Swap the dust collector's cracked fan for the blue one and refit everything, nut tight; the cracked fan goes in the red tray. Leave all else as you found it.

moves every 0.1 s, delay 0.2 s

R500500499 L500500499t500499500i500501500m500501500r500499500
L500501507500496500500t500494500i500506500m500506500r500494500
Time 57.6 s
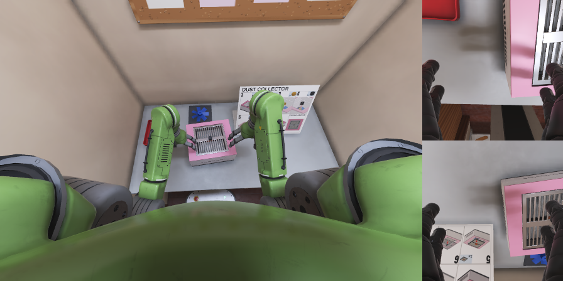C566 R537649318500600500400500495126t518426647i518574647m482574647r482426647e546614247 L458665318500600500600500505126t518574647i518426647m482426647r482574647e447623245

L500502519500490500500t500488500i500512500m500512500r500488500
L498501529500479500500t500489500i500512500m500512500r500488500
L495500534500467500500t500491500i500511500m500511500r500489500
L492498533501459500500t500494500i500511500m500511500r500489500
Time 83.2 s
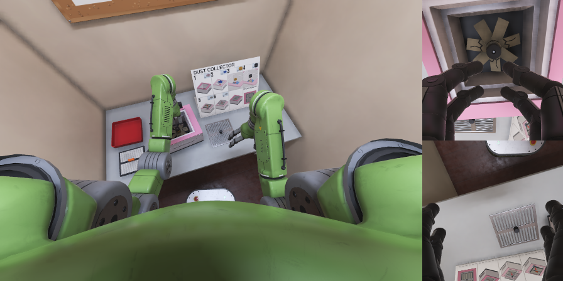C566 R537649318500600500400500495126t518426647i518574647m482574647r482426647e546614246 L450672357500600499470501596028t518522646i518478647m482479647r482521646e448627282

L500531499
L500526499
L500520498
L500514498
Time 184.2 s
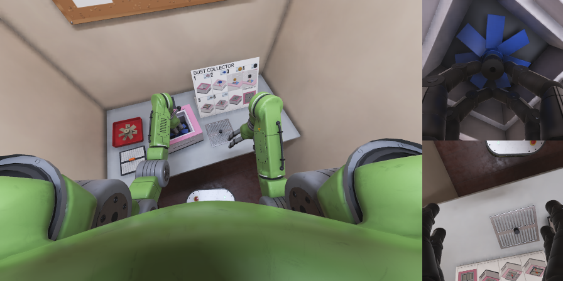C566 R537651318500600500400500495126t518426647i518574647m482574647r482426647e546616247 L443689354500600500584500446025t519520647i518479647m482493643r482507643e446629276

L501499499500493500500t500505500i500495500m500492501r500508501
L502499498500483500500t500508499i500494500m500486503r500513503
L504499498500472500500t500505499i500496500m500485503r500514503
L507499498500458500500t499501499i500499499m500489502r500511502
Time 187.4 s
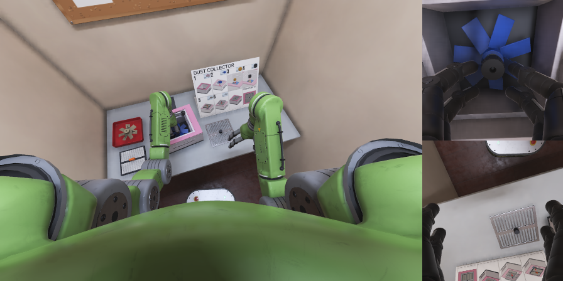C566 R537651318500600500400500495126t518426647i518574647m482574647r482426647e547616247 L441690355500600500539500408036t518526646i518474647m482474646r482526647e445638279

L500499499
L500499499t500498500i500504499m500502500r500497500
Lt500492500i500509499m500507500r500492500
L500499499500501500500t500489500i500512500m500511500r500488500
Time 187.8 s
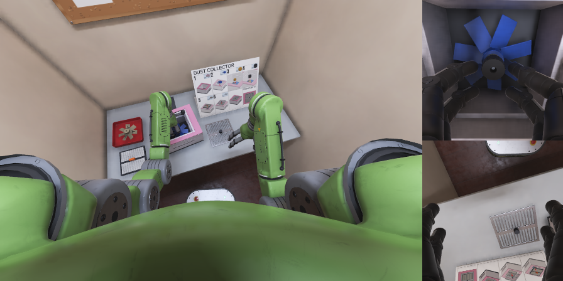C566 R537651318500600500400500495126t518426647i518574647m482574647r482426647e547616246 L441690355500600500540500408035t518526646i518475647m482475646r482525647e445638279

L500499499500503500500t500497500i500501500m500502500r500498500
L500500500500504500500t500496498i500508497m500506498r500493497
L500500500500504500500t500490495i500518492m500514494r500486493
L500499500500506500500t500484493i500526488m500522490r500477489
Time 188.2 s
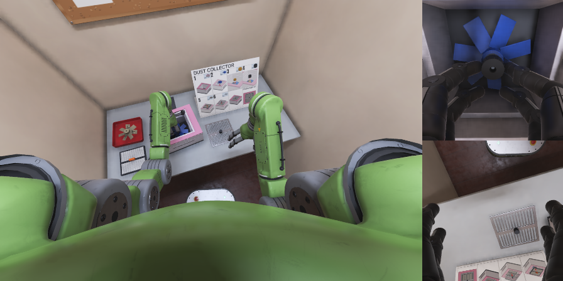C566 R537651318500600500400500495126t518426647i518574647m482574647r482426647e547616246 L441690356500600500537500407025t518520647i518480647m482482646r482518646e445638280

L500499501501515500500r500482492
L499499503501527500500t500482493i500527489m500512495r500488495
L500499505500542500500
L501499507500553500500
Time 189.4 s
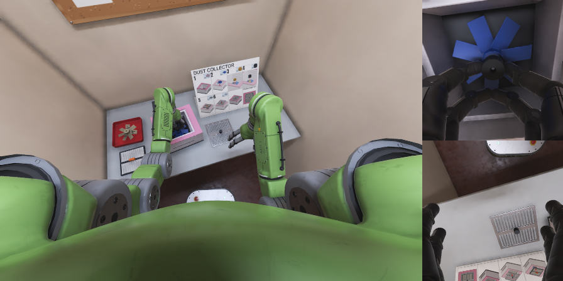C566 R537651317500600500400500495126t518426647i518574647m482574647r482426647e546616246 L445690362500600500400500493022t518519646i518482646m482494642r482505641e446634285

L508499495500560500500
L507499493500560500500
L505499492500560500500
L504499491500561500500
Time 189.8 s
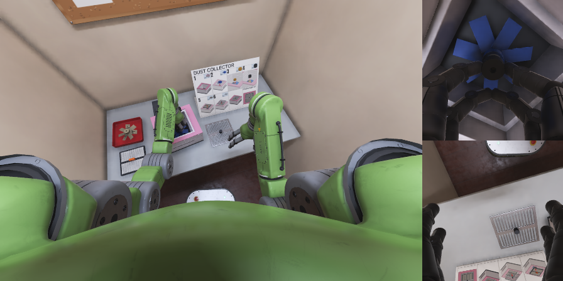C566 R537651318500600500400500495126t518426647i518574647m482574647r482426647e546616246 L448690360500600500429500571022t518519646i518482646m482494642r482505641e448634283

L502499490500560500500
L500499490500560500500
L498499490500561500500
L496499491500561500500
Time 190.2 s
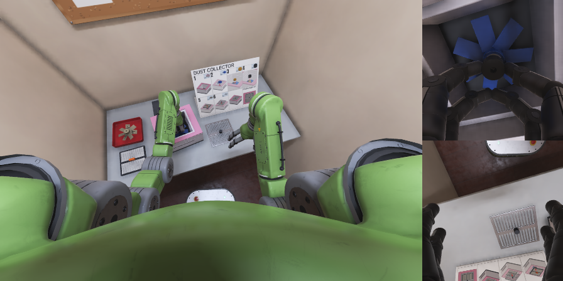C566 R537651318500600500400500495126t518426647i518574647m482574647r482426647e546616246 L449690357500600500508500600022t518519646i518482646m482494642r482505641e448633280

L494499492500560500500
L493499493500560500500
L492499495500560500500
L491499496500561500500
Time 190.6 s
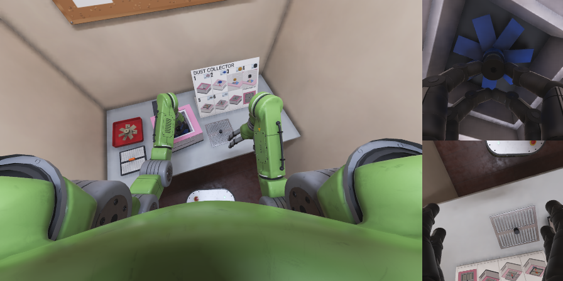C566 R537651318500600500400500495126t518426647i518574647m482574647r482426647e546616247 L447690354500600500581500559022t518519646i518482646m482494642r482505641e447632277

L491499498500561500500
L491499500500559500500
L493499501500549500500
L495499501500536500500
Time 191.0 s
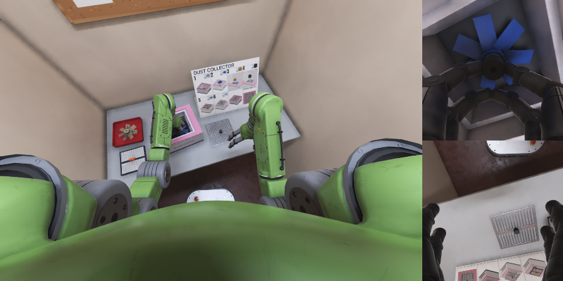C566 R537651318500600500400500495126t518426647i518574647m482574647r482426647e547616247 L444690353500600500597500477022t518519646i518482646m482494642r482505641e446630276

L497499501500520500500
L499499500
hold
hold
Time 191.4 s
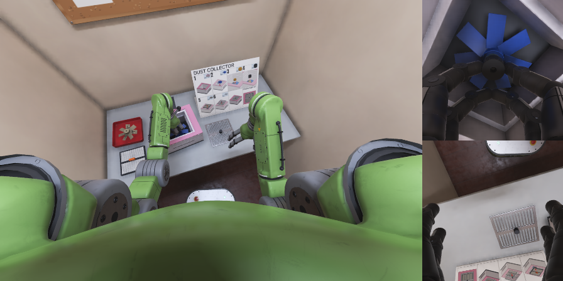C566 R537651318500600500400500495126t518426647i518574647m482574647r482426647e547616246 L442690354500600499584500446021t518519646i518482646m482494642r482505641e446629277

Lt500491497i500514495m500506497r500494497
L501499499501498500500t500501500i500501500m500501500r500499500
L501499499501496500500i500499500m500499500r500501500
L501499498500492500500t500501500i500499500m500499500r500502500
L503500498500483500500t500501500i500498500m500498500r500502500
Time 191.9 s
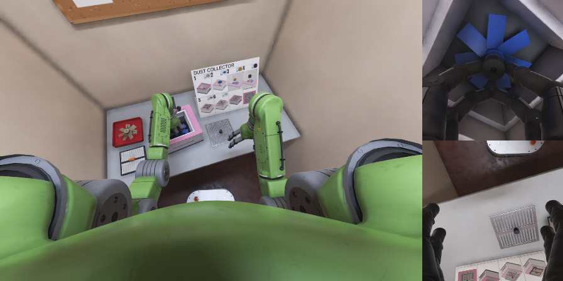C566 R537651318500600500400500495126t518426647i518574647m482574647r482426647e547616247 L443690354500600500586500448025t518521646i518480647m482492642r482506642e446629276

L505500498500472500500t500502500i500498500m500497500r500502500
L507499498500458500500t500506500i500494500m500488502r500512503
L508499498500447500500t500505500m500486503r500515504
L509500499500441500500t500502500i500497500m500487503r500514504
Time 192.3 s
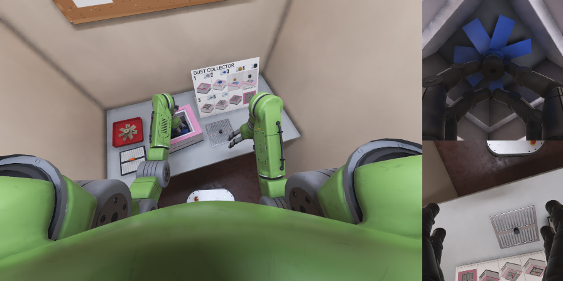C566 R537651318500600500400500495126t518426647i518574647m482574647r482426647e547616247 L444690353500600500599500484031t518524646i518477647m482488643r482510642e446631276

L509500501500439500500m500492502r500509502
L507499504500439500500r500505501
L507499505500440500500m500498501
L506499507500440500500m500498501r500502500
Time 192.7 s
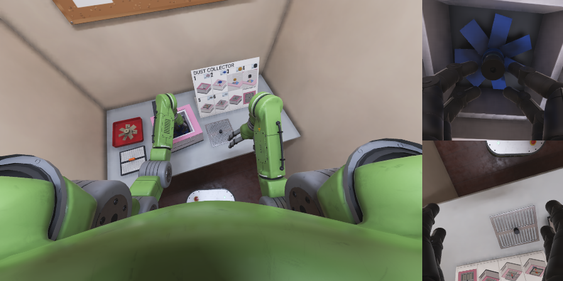C566 R537651318500600500400500495126t518426647i518574647m482574647r482426647e547616247 L448690354500600500577500564036t518526646i518474647m482476646r482524646e447632277

L504500508500440500500
L501499508500440500500r500501500
L499499508500440500500
L497499508501439500500
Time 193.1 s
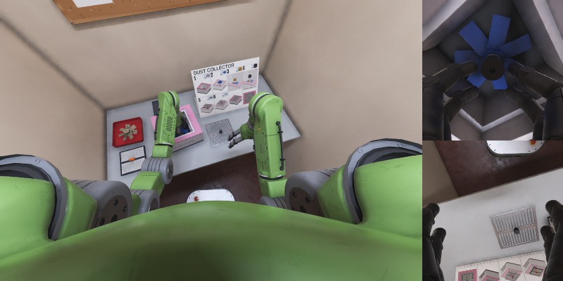C566 R537651318500600500400500495126t518426647i518574647m482574647r482426647e546616246 L449690357500600499502501600036t518526646i518474647m482474647r482526646e448633281

L496499507501439500500
L495499506500440500500
L493499505500440500500
L492499503500440500500
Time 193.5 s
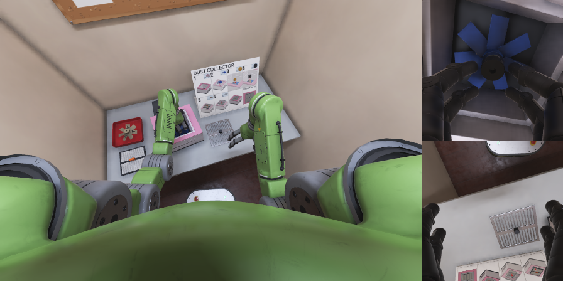C566 R537651318500600500400500495126t518426647i518574647m482574647r482426647e547616246 L448690361500600500425500566036t518526646i518474647m482474647r482526646e447634284

L491499501500440500500
L491499499500440500500
L491500497500440500500
L492500496500439500500
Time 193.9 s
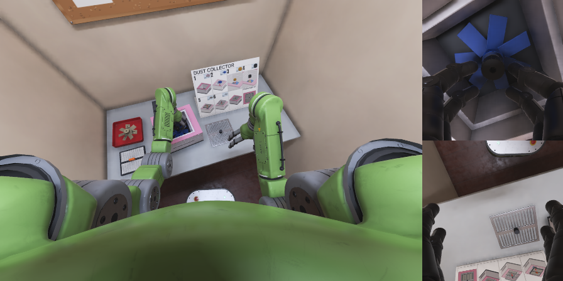C566 R537651318500600500400500495126t518426647i518574647m482574647r482426647e547616246 L444690362500600500401500487036t518526646i518474647m482474647r482526646e446634285

L492499494500439500500
L494499492500440500500
L495500491500440500500
L497499491500440500500
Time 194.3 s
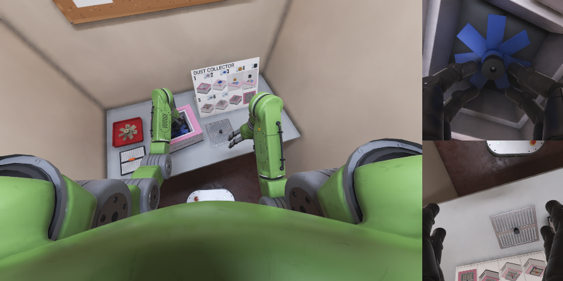C566 R537651318500600500400500495126t518426647i518574647m482574647r482426647e547616246 L441690360500600500446500416036t518526646i518474647m482474647r482526646e445636283

L499499490500441500500
L501499492500451500500
L501500494500464500500
L501500496500481500500
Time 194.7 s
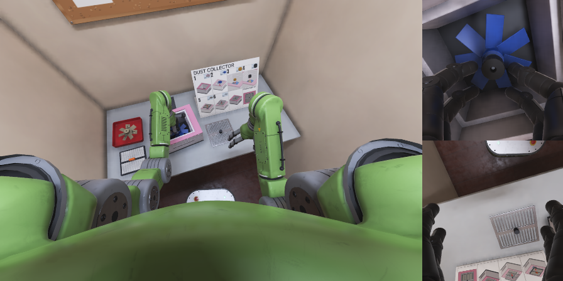C566 R537651318500600500400500495126t518426647i518574647m482574647r482426647e547616246 L441690356500600500523500403036t518526646i518474647m482474647r482526646e445638280

L501500498500493500500
hold
L500499499
Lt500498500i500503500m500503500r500498500
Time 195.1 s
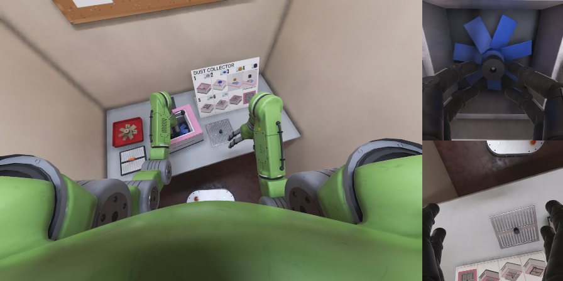C566 R537651318500600500400500495126t518426647i518574647m482574647r482426647e547616246 L441690356500600500540500408036t518526646i518474647m482474647r482526646e445638279

Lt500492500i500509500m500509500r500492500
L500499499500501500500t500488500i500512500m500512500r500489500
L500499500500503500500t500499500i500503499m500503499r500498500
L500499500500504500500t500494497i500511496m500509496r500491497
L500500500500504500500t500487494i500521491m500517492r500484493
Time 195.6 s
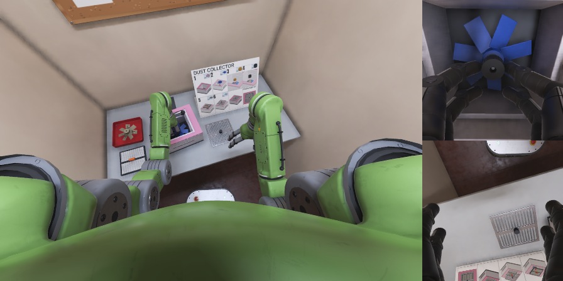C566 R537651318500600500400500495126t518426647i518574647m482574647r482426647e547616246 L441690355500600500539500408024t518520647i518480648m482483647r482518646e445638279

L500500500500506500500t500482492i500526488m500522489r500478489
L500499501500515500500m500516493r500484492
L499499503500527500500t500481493i500527488m500511495r500488495
L500499505500542500500
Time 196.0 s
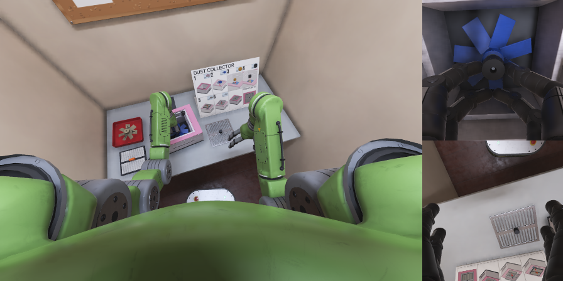C566 R537651318500600500400500495126t518426647i518574647m482574647r482426647e547616246 L441690356500600500531500405022t518519646i518481646m482495641r482506641e445638280

L501499507500553500500
L503499508500559500500
L504499507500560500500
L506499506501561500500
